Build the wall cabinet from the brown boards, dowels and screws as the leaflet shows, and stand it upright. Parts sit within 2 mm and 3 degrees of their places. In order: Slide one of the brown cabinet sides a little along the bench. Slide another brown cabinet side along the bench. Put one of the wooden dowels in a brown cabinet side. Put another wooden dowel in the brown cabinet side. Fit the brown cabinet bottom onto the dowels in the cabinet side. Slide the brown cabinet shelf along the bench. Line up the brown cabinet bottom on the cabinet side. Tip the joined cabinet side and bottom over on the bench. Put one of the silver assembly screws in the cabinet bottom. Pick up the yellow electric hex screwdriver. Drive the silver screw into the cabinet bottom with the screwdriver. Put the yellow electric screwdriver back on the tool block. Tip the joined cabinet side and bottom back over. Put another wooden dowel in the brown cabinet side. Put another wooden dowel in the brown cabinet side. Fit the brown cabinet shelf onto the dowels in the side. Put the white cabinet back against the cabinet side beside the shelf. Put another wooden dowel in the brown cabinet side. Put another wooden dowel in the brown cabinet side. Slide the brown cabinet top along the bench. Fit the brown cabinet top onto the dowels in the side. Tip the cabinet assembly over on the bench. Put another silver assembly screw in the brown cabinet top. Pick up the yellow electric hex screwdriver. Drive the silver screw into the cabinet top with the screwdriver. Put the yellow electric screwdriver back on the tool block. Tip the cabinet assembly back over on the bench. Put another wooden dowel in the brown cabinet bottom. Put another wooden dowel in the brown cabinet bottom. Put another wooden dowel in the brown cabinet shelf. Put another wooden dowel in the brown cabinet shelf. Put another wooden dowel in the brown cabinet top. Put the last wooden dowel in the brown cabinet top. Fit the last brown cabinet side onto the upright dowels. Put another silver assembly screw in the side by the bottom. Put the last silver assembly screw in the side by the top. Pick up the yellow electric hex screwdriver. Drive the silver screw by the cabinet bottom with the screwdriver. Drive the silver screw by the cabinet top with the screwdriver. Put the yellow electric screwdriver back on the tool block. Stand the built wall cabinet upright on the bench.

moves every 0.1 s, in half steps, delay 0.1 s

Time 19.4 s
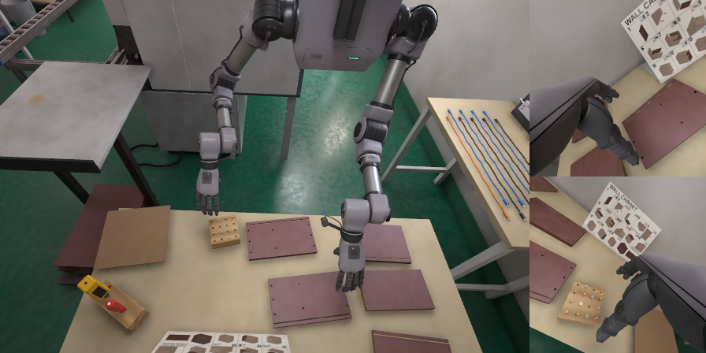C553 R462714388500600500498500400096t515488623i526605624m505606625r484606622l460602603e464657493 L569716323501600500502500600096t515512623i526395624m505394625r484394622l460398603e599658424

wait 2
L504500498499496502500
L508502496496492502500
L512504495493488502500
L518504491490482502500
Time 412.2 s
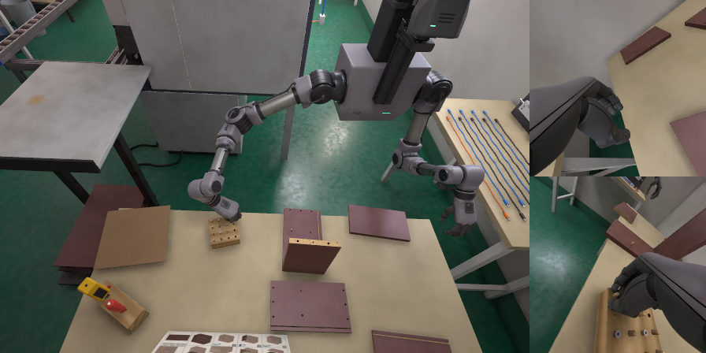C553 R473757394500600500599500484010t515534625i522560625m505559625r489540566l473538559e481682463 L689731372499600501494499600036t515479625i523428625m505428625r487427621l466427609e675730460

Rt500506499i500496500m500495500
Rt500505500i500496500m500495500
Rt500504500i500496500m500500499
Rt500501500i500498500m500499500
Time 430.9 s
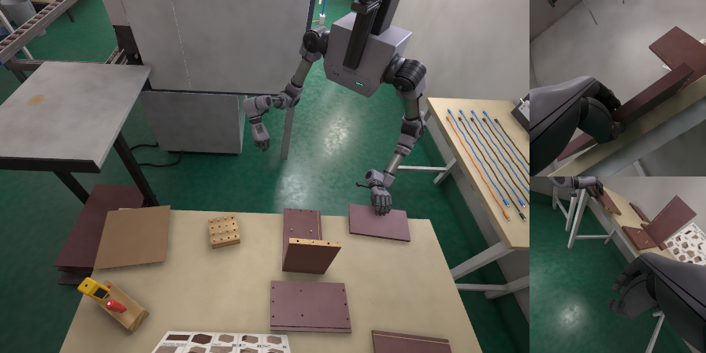C553 R508752496500600500547500412017t516531625i522562625m505563625r489540566l473538559e546729571 L642767407488545411506589544015t515465622i522436625m505435625r488436622l469440609e696719504

L499466492511500499500
L499464489511500499500t509454469m500518492r501511496l500504499
L497462485511500499500
L497460482511500499500t510453468i497530484m500515493l500503499
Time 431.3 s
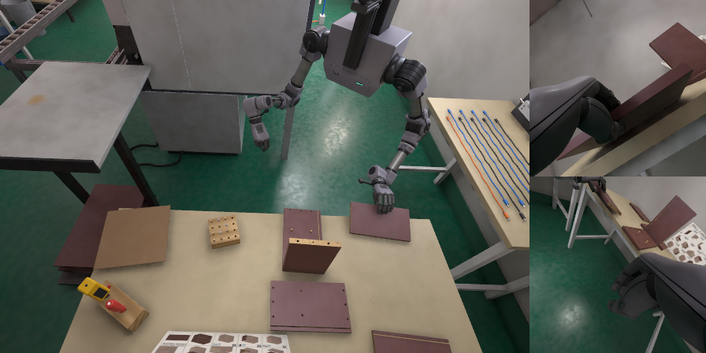C553 R507752496500600500547500412017t516531625i522562625m505563625r489540566l473538559e546729571 L641760405489552415507586551012t514466623i522438625m505438624r488438621l469441609e701716504

L498460477511500499500
L498462475514500499500
L498464472523500498500t510453468l499502500
L498464472531498497500
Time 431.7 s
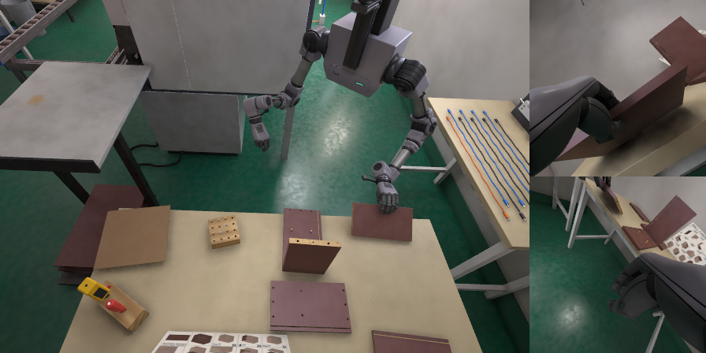C553 R507752496500600500547500412017t516531625i522562625m505563625r489540566l473538559e546729571 L641753401489561421508579560011t515465622i522438625m505439624r488440621l470441609e706712500

L496466471535498496500
L494470469535500496500
L494472466535500496500l499501500
L496474465535498496500
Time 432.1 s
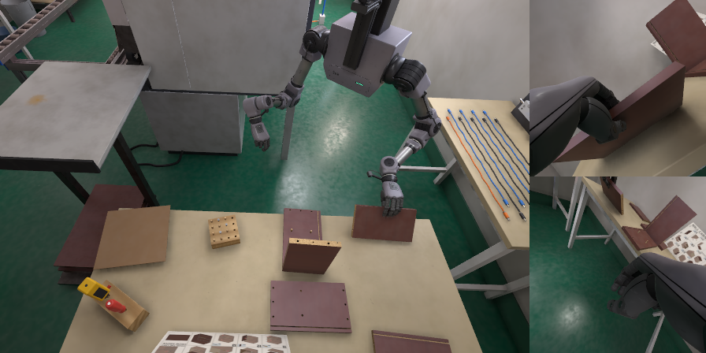C553 R507752496500600500547500412017t516531625i522562625m505563625r489540566l473538559e546729571 L640748395491580440511560579011t515465622i522438625m505439624r488440621l470442609e707712495

L494478464535498496500
L495480462536500494500l499501500
L495482462536500494500l499501500
L495486462535500496500t509454469i497531484l499500500
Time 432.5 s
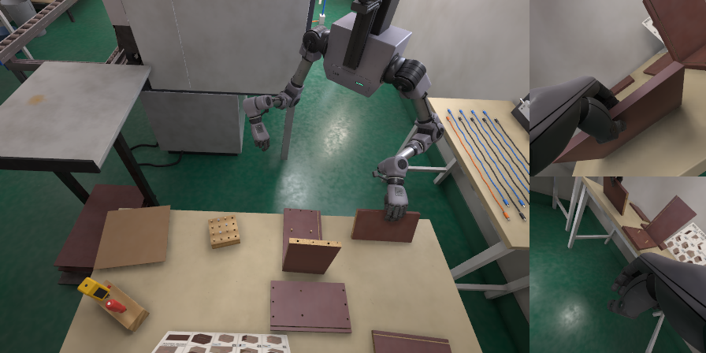C553 R507752496500600500547500412017t516531625i522562625m505563625r489540566l473538559e546729571 L639744388495593464513537592011t515465622i522438625m505439624r488440621l470442609e706710480

L495490462535500496500r501509497l499500500
L495492462536500494500
L495496462535500496500
L494498466532500496500
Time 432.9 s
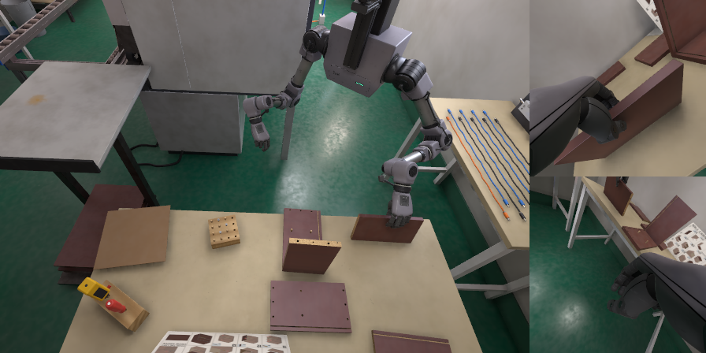C553 R508752496500600500547500412017t516531625i522562625m505563625r489540566l473538559e546729571 L638742381499599490514511598011t516465622i522438625m505439624r488440621l470441609e703706463

L495500472527500496500
L494502479521500497500
L496502489
hold
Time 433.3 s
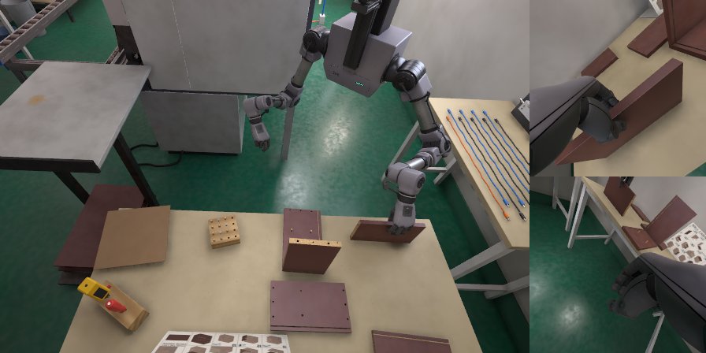C553 R508752496500600500547500412017t516531625i522562625m505563625r489540566l473538559e546729571 L637742376501600508514492599011t516465622i522438625m505439624r488440621l470441609e696707455

L502504501500498500500
hold
Lm500513494r501510496
hold
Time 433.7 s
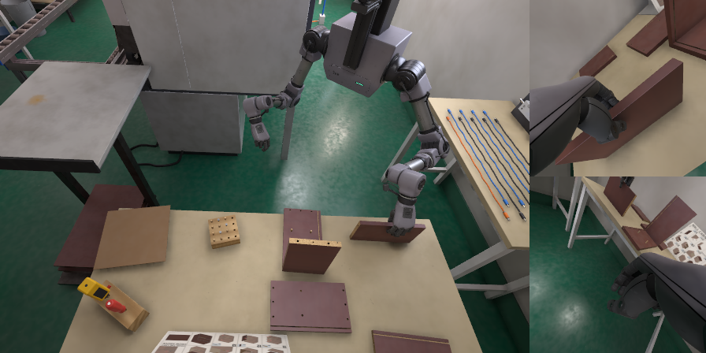C553 R508752496500600500547500412017t516531625i522562625m505563625r489540566l473538559e546729571 L637742376501600508513492599011t516465622i522438625m505439624r488441621l470441609e696707455

hold
L500498500
hold
hold
hold
L500498500t508454470
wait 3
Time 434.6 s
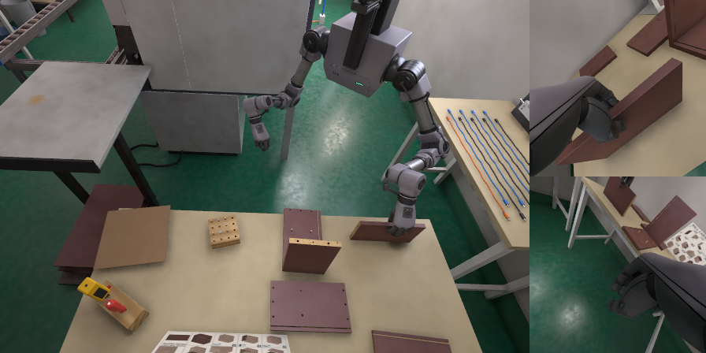C553 R508752496500600500547500412017t516531625i522562625m505563625r489540566l473538559e546729571 L637742376501600508513492599012t516465623i522438625m505439624r488441621l470441609e696707455

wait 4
L500500500t506461478i498526487m500511495r501508496
Lt502484494i499510496m500504498r500503499
Lt500501500i500499500m500499500r500499500
Ll500499500
Lm500499500r500499500l500498500
Lt500500499i500499500r500499500
L500500500t500501500i500498500m500498500r500497500l499497500
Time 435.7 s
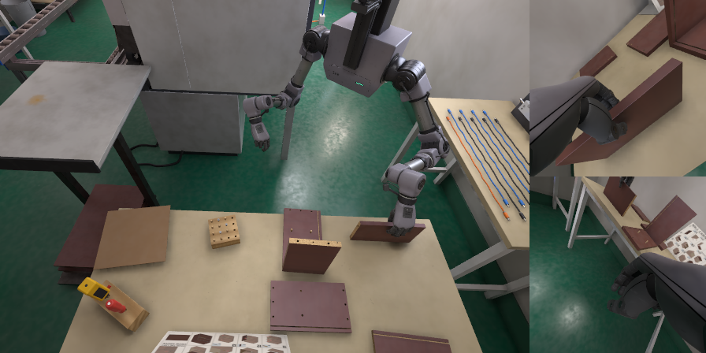C553 R507752496500600500547500412017t516531625i522562625m505563625r489540566l473538559e546729571 L637742376501600508513492599017t516468623i522436625m505437624r488439621l469440609e696707455

Lt500507500i501494500m500494500r499492500l498492500
Lt500513501i501491500m500490501r499489500l497488500
Lt500513501i501489500m500488501r499488500l497487500
Li501493500l498491500
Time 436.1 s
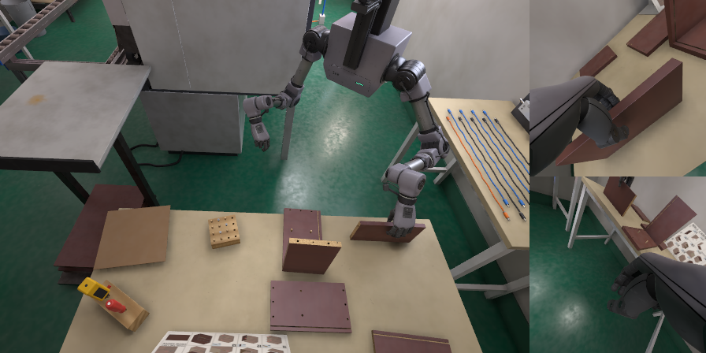C553 R508752496500600500547500412017t516531625i522562625m505563625r489540566l473538559e546729571 L637742376501600508513492599038t516479624i523426625m505427625r487428621l467428609e696707455

Lt499504501i500498500m500497500
hold
hold
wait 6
L500488500
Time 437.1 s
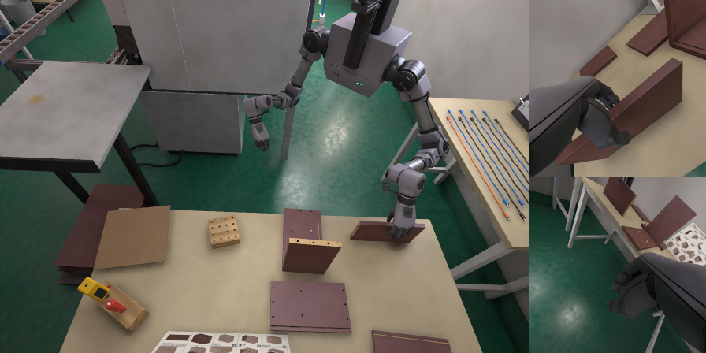C553 R508752496500600500547500412017t516531625i522562625m505563625r489540566l473538559e546729571 L637742376501600508513492599044t515483625i523424625m505424625r487424621l466423609e696707455

L500474500
L498458499
L495448493500500503500
L481448476498498512500
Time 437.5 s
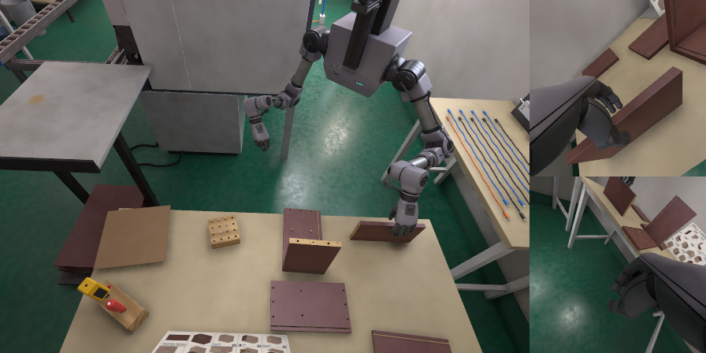C553 R507752496500600500547500412017t516531625i522562625m505563625r489540566l473538559e546729571 L637734375500600508513492599044t515483625i523424625m505424625r487424621l466423609e699702451

L468458457496494520500
L458464447494490526500
L457468446494490529500
L465474452495492525500
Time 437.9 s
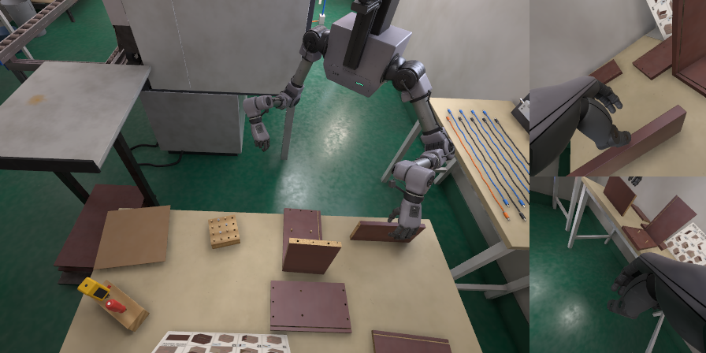C553 R507752496500600500547500412017t516531625i522562625m505563625r489540566l473538559e546729571 L628725365483598504508497600044t515483625i523424625m505424625r487424621l466423609e693702445

L473482464496494517500
L484490479
L494498495497500503500
hold
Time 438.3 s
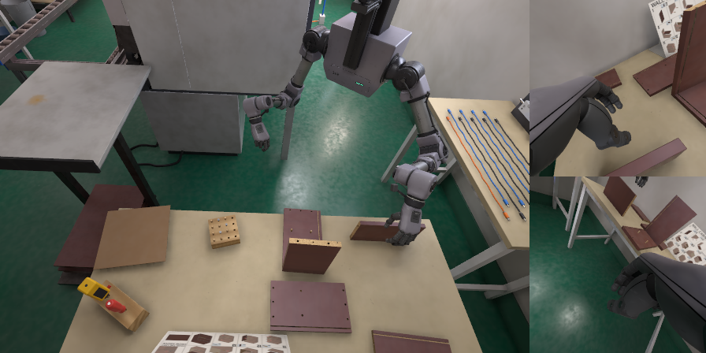C553 R507752496500600500547500412017t516531625i522562625m505563625r489540566l473538559e546729571 L624723360475597502506500600044t515483625i523424625m505424625r487424621l466423609e688704443

hold
hold
hold
B496498505
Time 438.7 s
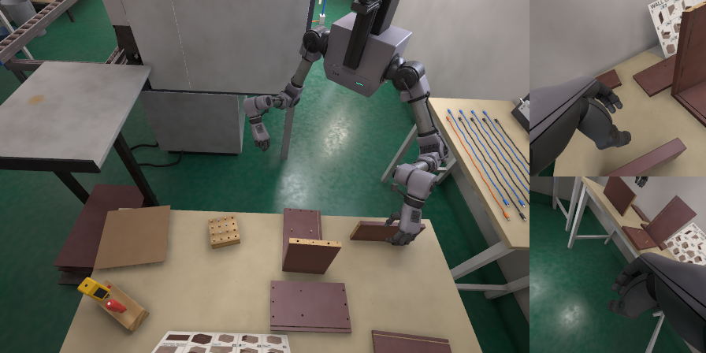C553 R507752496500600500547500412017t516531625i522562625m505563625r489540566l473538559e546729571 L624723360474597502506500600044t515483625i523424625m505424625r487424621l466423609e689704444

B487490518
B474481534
B465474546
B463472549
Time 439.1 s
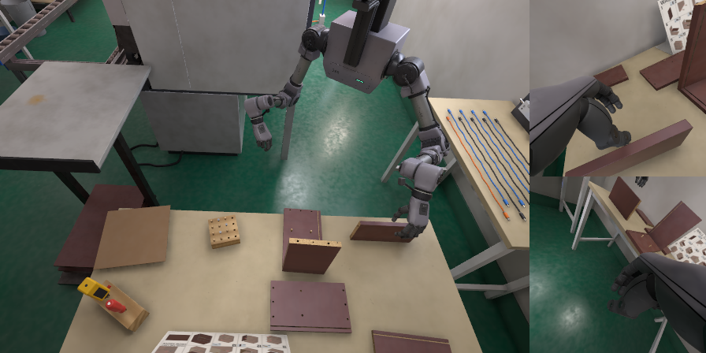C553 R512752498500600500554500416017t516531625i522562625m505563625r489540566l473538559e544729577 L641723373474597499498500600044t515483625i523424625m505424625r487424621l466423609e698704462

B468476543
B477483529
B491494511
hold
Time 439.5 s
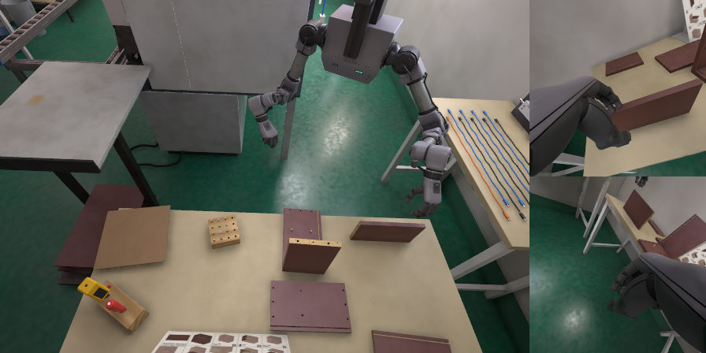C553 R517753503500600500562500421017t516531625i522562625m505563625r489540566l473538559e541729583 L656724390474597497488500599044t515483625i523424625m505424625r487424621l466423609e705704483

hold
hold
hold
hold
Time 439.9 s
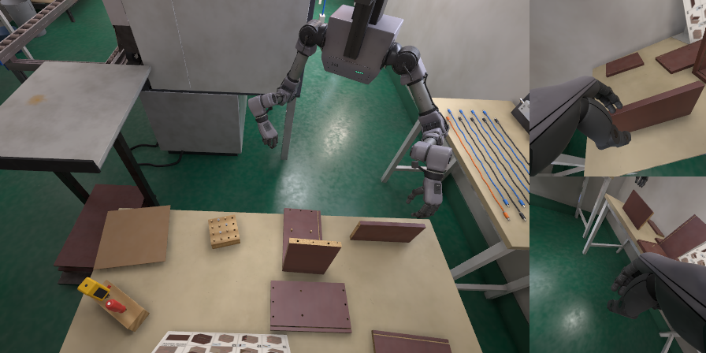C553 R517752502500600500562500421017t516531625i522562625m505563625r489540566l473538559e541729582 L656723388475597497489500599044t515483625i523424625m505424625r487424621l466423609e705704482

hold
hold
hold
hold
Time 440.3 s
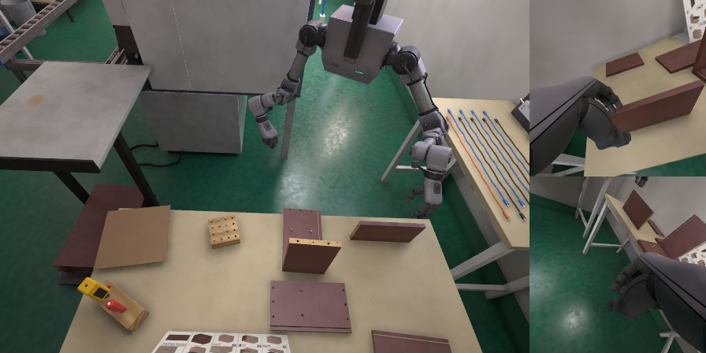C553 R517752502500600500562500421017t516531625i522562625m505563625r489540566l473538559e541729582 L656723388475597497489500599044t515483625i523424625m505424625r487424621l466423609e705704482

R494494498500510500500 L511500493499502510500i500499500m500499500r500499500l500499500
R488488498500520500500 L523502488499504520500
R487484497500528500500 L534502484498504527500
R484482497500532500500 L537502484499504533500
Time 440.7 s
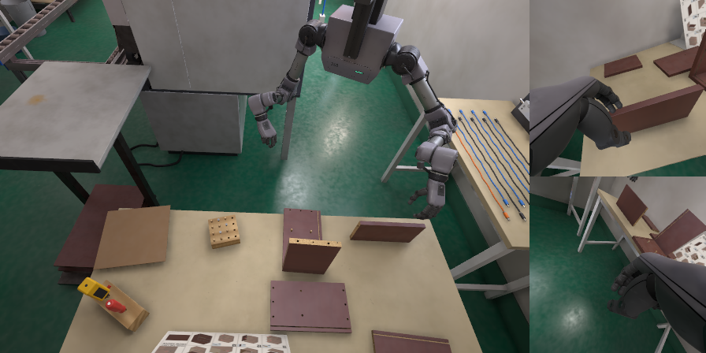C553 R515750501500600500551500414017t516531625i522562625m505563625r489540566l473538559e541729584 L659723386463593497491499600045t515483624i523423625m505423625r487423621l466422609e716694483

R480478496500534500500 L538502482499506536500
R478478495500534500500 L539502481499506536500
R480480496500534500500 L538502480499506536500
R480480496500534500500 L538502480499504536500
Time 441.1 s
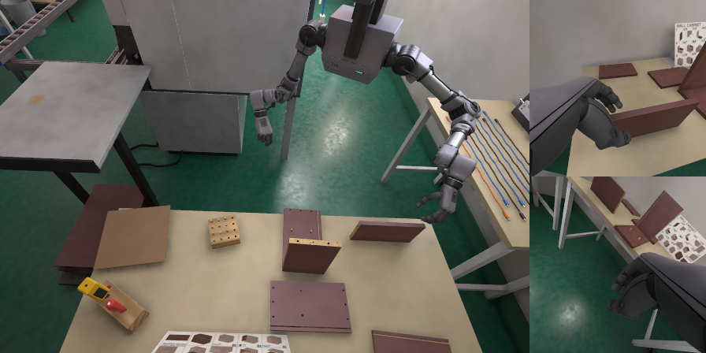C553 R511746500501600500528500404017t516531625i522562625m505563625r489540566l473538559e541729585 L666723382440580500497498600045t515483625i523423625m505423625r487423621l466422609e727677483

R480478496500534500500 L541504479499504536500
R481478495500534500500 L542508478497504534500
R481480495500534500500 L539514478497504534500
R480480496502534501500 L534530481499506533500
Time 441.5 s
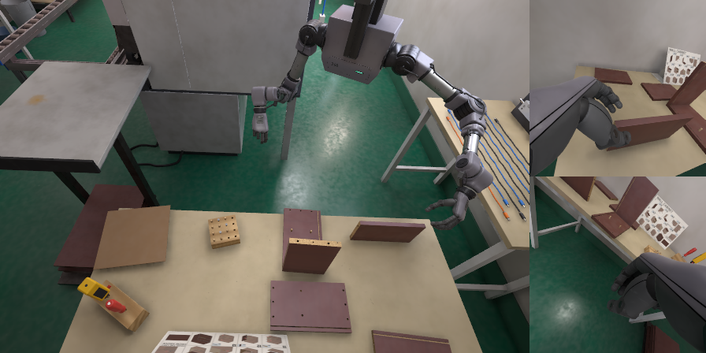C553 R507741499501600500502500400017t516531625i522562625m505563625r489540566l473538559e543730583 L675725377422562501500499600045t515483625i523423625m505423625r487423621l466422609e725676480

R480478496502534501500 L527558486498506530500
R480478496500534500500 L520580488498504524500
R480480496500534500500 L514580493500502516500
R480480496500536500500 L508566496501502508500
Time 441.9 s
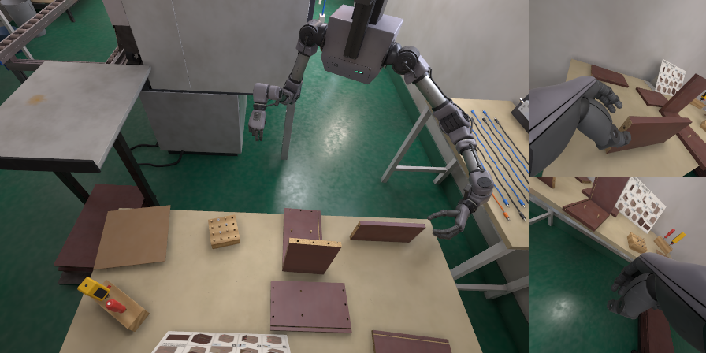C553 R502736499501600500476500403017t516531625i522562625m505563625r489540566l473538559e546730578 L679738375411546503503500600045t515483625i523423625m505423625r487423621l466422609e711690473

R481480495500534500500 L505536497500500503500
R483480496500534500500
R484484497503528500500
R488488498503520500500
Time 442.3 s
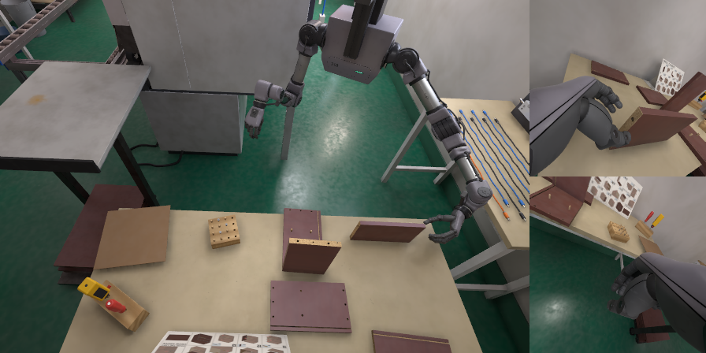C553 R498732498502600500454501411017t516531625i522562625m505563625r489540566l473538559e549730571 L679743374411545503503500600045t515483625i523423625m505423625r487423621l466422609e706691470

R493492499502512501500
hold
hold
hold
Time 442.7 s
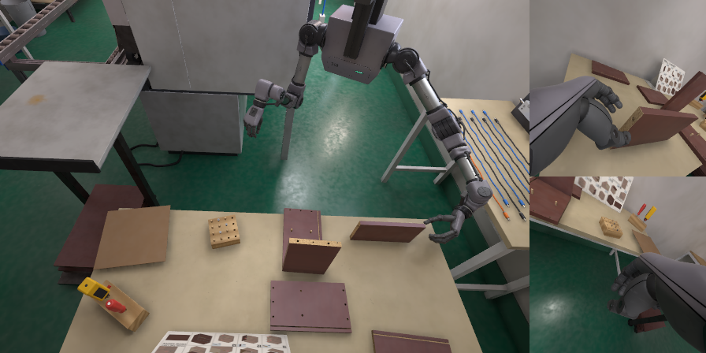C553 R497731498501600500449501414017t516531625i522562625m505563625r489540566l473538559e550730569 L679743374411545503503500600045t515483625i523423625m505423625r487423621l466422609e706691470

hold
L486506501t500497500i500503500m500503500r500503500l501502500
L473514501t501488498i500505499
L461522503t500498500i500501500m500501500r500501500
L455524501i500500501m500501500r500501500
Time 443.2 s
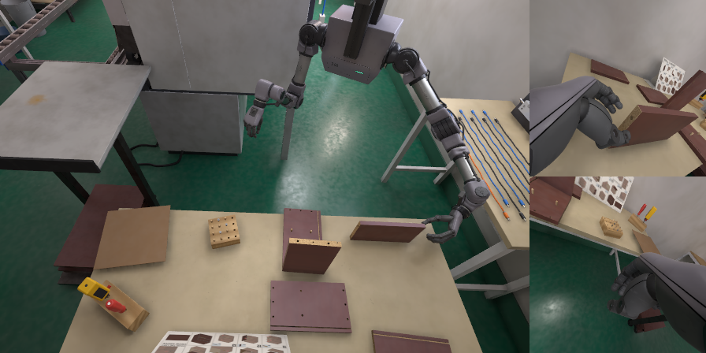C553 R498731498501600500449501414017t516531625i522562625m505563625r489540566l473538559e550730569 L676745375411545503503500600036t515477624i523427625m505425625r487425621l466424609e705694471

L452524501i500499501
L452524501
L460522501
L472514500
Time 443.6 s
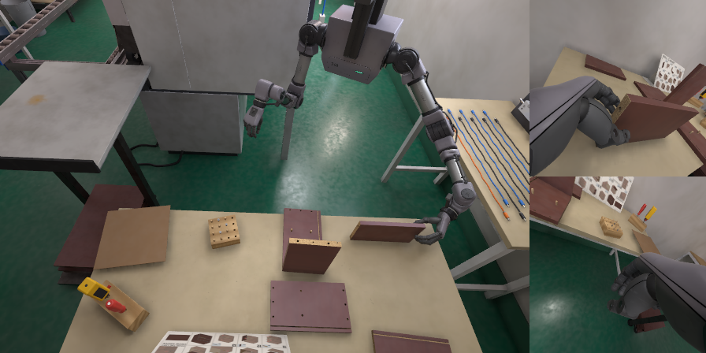C553 R497731498501600500449501414017t516531625i522562625m505563625r489540566l473538559e550730568 L666750375411545503503500600040t515480624i523426626m505426625r487426621l466424609e701698472

L484506500
hold
hold
Lt500498500i500503500m500502500r500501500l500502500
